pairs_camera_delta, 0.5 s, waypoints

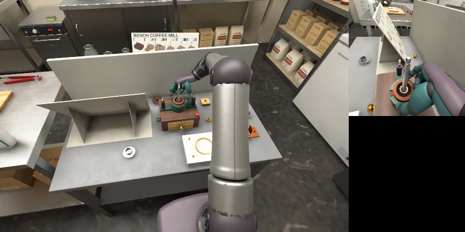R 22 -85 825, -18 91 37, -93 -28 24, 42, tips 15 8 124, 15 86 126, 6 43 74, -10 41 66, -21 39 59. Base. Head -9 50. Camera 1482, 0 -64 -77

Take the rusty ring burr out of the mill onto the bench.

position x=+0 y=+0 z=+0 grip=-25 thumb thumb_x=+1 thumb_y=+14 thumb_z=-1 index index_x=+1 index_y=-15 index_z=-1 middle middle_x=+0 middle_y=+0 middle_z=-1 ring ring_x=+0 ring_y=+0 ring_z=-1 little little_x=+1 little_y=+0 little_z=+0 | base forward=+0 left=+0 turn_left=+0.0
